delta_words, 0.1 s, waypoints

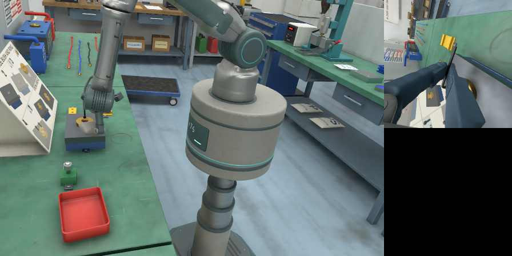R -292 506 1035, -27 52 81, 17 86 -49, 4. Camera 620, 5 47 88, 99 -12 0

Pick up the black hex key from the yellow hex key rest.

R down 6 close 3
